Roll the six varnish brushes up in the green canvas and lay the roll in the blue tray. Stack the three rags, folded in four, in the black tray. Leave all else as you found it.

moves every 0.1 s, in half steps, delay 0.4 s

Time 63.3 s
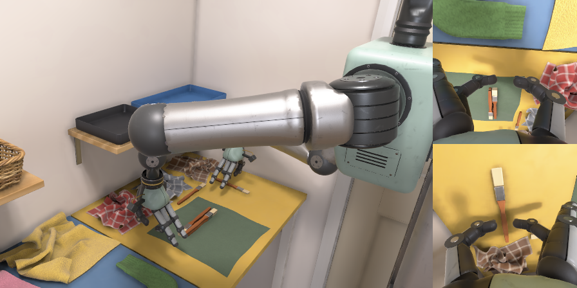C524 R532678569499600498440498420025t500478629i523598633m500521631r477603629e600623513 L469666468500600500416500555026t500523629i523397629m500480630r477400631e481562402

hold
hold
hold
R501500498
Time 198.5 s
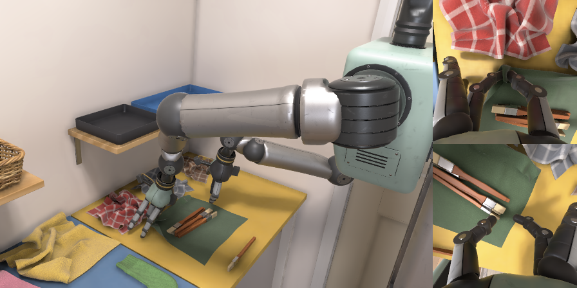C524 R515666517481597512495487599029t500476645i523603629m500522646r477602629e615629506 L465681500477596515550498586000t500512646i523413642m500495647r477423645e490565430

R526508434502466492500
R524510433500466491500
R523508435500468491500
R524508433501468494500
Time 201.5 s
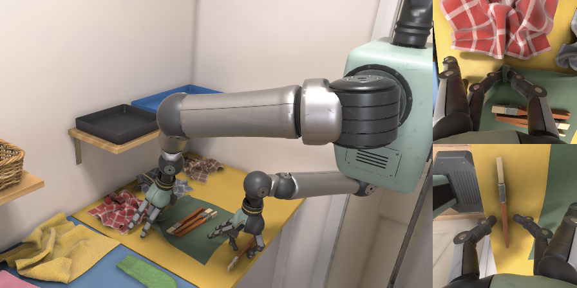C524 R537682468494600504414493550029t500476645i523603629m500522646r477602629e625631496 L465681500477596515550498586000t500512646i523413642m500495647r477423645e490565430

R502504501500500500500
Rm500496500
Rt500504500m500495500
Rt500504500
Rt500504500m500496500
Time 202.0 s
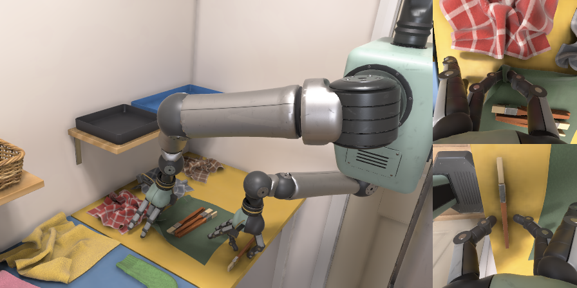C524 R537682468494600503414493550027t500477645i523603629m500521646r477602629e625631496 L465681500477596515550498586000t500512646i523413642m500495647r477423645e490565430

Rt500504500m500495500
Rt500504500
Rt500504500m500495500
Rt500504500m500495500
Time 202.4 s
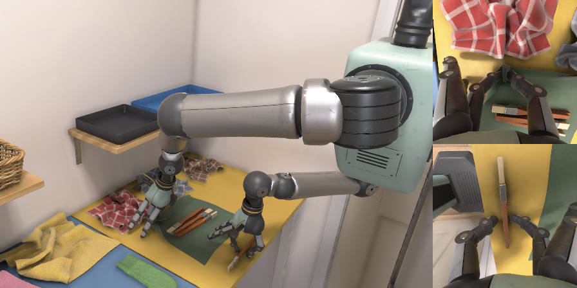C524 R537682468494600503414493550019t500480645i523603629m500516646r477602629e625631496 L465681500477596515550498586000t500512646i523413642m500495647r477423645e490565430

Rt500504500m500495500
Rt500504500m500495500
Rt500502500m500499500
Rt500503499i500499501m500494497r500499501
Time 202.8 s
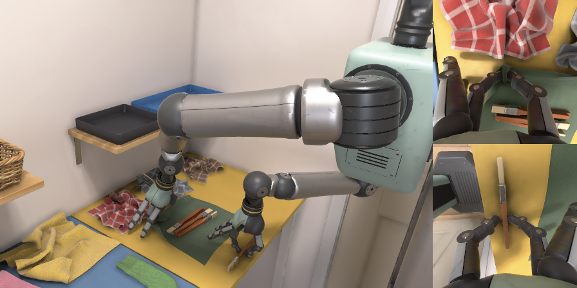C524 R537682468494600503414493550011t500483645i523603629m500511647r477602629e625631496 L465681500477596515550498586000t500512646i523413642m500495647r477423645e490565430

Rt500508497i500496503m500487493r500496504
Rt500512495i500493506m500481490r500494505
Rr500494505
Rt500512495i500494505r500494505
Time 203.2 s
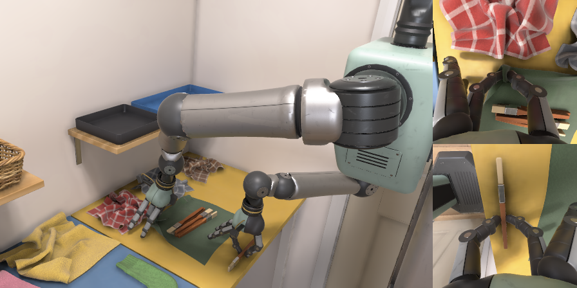C524 R537682468494600503414493550007t500485645i523603629m500509647r477602629e625631496 L465681500477596515550498586000t500512646i523413642m500495647r477423645e490565430

Ri500494505r500494505
Ri500493505r500493505
Ri500494504
hold
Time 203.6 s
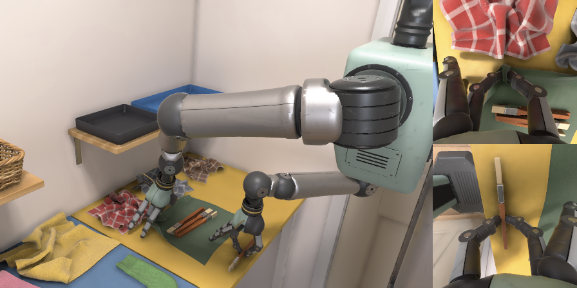C524 R537683468494600503414493550004t500486644i523596635m500507646r477596634e625631496 L465681500477596515550498586000t500512646i523413642m500495647r477423645e490565430

Rr500496503
Rm500483492r500495503
hold
Rr500499500
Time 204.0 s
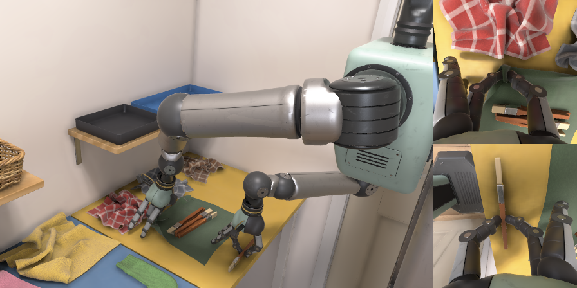C524 R537683468494600503414493550004t500486644i523587641m500507646r477589639e625631496 L465681500477596515550498586000t500512646i523413642m500495647r477423645e490565430

Rr500499500
Rr500498501
R502500501r500496502
R502498501
R502494501
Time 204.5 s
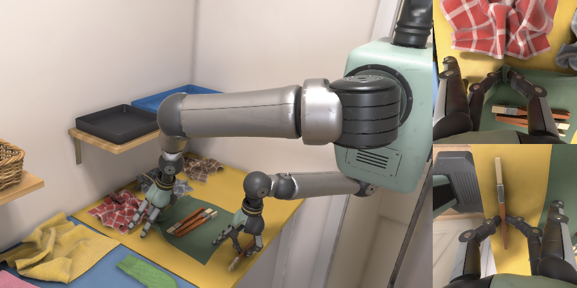C524 R537683468494600503414493550004t500486644i523584643m500507646r477585642e625631496 L465681500477596515550498586000t500512646i523413642m500495647r477423645e490565430

R502486501r500498501
R502480501
R500478500
R499474502503502504500
R492470507505502507500
R484466514509502514500
